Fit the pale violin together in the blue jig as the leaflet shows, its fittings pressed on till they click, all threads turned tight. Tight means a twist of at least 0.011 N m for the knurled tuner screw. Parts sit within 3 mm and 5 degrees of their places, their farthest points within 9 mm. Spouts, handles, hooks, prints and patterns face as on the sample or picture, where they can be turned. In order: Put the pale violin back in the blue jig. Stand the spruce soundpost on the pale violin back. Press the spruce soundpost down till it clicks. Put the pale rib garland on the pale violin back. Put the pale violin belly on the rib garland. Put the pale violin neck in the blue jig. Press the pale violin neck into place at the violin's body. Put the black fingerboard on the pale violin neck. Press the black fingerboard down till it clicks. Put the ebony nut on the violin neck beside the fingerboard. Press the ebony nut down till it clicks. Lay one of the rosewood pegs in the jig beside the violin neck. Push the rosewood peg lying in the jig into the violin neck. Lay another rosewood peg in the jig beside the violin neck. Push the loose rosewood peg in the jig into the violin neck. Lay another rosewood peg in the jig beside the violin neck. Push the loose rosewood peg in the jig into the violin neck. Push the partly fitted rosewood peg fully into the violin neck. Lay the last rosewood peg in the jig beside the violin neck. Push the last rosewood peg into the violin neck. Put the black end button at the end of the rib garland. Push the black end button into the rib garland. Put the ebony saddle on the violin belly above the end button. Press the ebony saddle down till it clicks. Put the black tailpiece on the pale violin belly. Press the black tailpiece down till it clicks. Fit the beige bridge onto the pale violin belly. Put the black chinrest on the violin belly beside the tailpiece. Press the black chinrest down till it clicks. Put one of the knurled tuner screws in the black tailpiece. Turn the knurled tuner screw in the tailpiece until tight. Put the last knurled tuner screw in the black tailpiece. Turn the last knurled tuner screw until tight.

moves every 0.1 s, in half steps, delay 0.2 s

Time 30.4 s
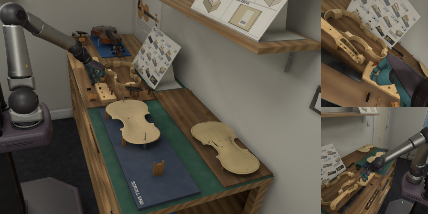C531 R422681608500600500592500539000t515540625i517551626m506544568r490541561l479540555e357580533

R501498496t501510497i501492497r500501498
R501488496m500500499
R502472494
R506450487e495492468
R510428478t500505499i499502501e496488451
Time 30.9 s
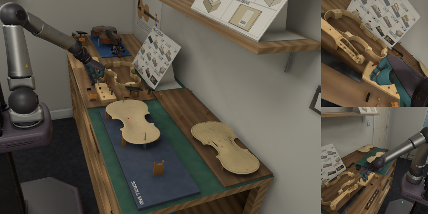C531 R422680607500600500592500539000t515539625i517548625m506544566r490542559l478540553e357580532

R520410462i500502501m500500503r500499503l501500502e506484428
R532400444m500500505r500499505l501499504e521482407
R544402423t501508497i501495498m500500505
R553414409t501508498m500500502r500500501
R561436395t501508497i501492497m500500499l500500499
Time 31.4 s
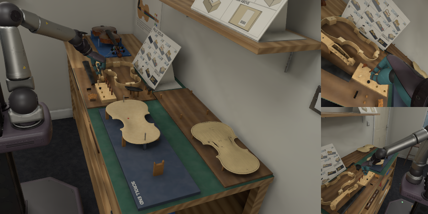C531 R427663600500600500592500539000t514541625i517552626m506544571r490541563l479539557e359577517

R566460386t501509497m500500497r500500497l500501498
R569480379t501506498i501494498m500500497e551514382
R571492377e539518390
R572496376i501495498e529524397
R572498376t501505498e523526401
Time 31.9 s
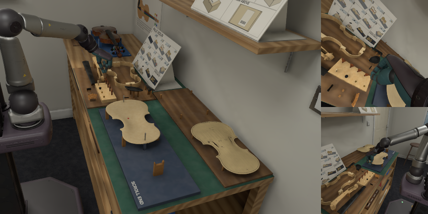C531 R440655578500600500592500539000t514542625i517552626m506544568r490541560l479540555e371578492

R570500374e518530407
R569500376i501495499
R571500377
R571500377
R572500376
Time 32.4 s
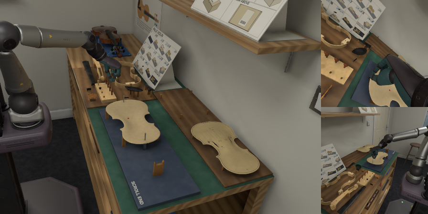C531 R454655553500600500592500539000t514542624i517552626m506544568r490541560l479540555e375584473

R571502377t501505498
R569512379
R566524383t501505498i501496498
R557542400t501505498
R545552418t501505498i501497499
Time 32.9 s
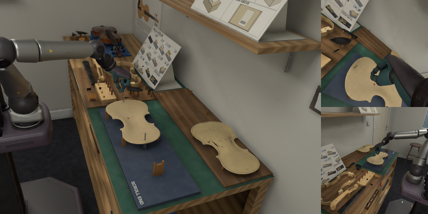C531 R468656529500600500592500539000t514540624i517551626m506544568r490541560l479540555e377592458

R531552443t501503499i500502500m500500502r499500502l500500501
R520542462m500500503l500499502e513520480
R511526480m500500503r500500503
R505514491
Rm500500501l501500501
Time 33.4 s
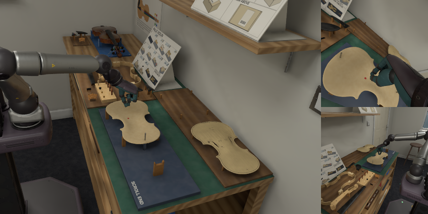C531 R475665517500600500592500539000t514539624i518550625m506544571r490541563l478539557e380597452

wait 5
R499498502
hold
hold
hold
Rt500503498
hold
Rt500504498
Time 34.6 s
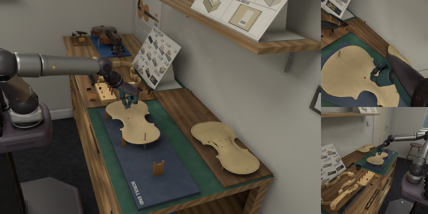C531 R476666517500600500592500539000t514539624i518550625m506544572r490541564l479539558e381597452

Rt500505498i500500499m500500499r500500499l500500499
R496496505i500501500
R491488511t501498500i500508501m500500501r500499500l500500501
R483478527t501491500i499516502m500500503r500500502
R471468546t500488500i498521502m500500503l500500502
R458462569t500491500i498511499r500500502
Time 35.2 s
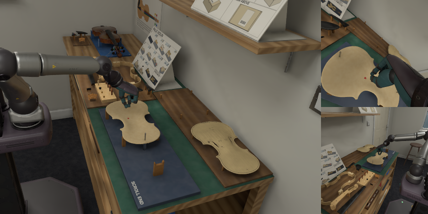C531 R475664518500600500592500539000t514536623i518555627m506544572r490540564l479539558e380597453

R444466591t500497501e482462547
R435476607i499498499e484458559
R429488617e486456568
R425494622t500501500e485456576
R424498623t500501500e487458580
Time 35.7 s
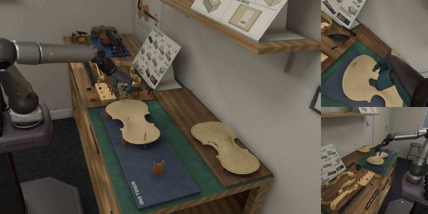C531 R464659536500600500592500539012t514528624i516565626m506544574r490540566l479539559e377589463

R425498625
R424500623t501501500
R425500622
R425500622
R425500622t500501500
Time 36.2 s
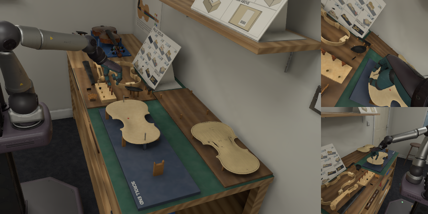C531 R450658561500600500592500539010t515529624i515565626m506544574r490540566l479539559e374581480

R427500623
R425504622
R425510622
R429524617e426496633
R432544610
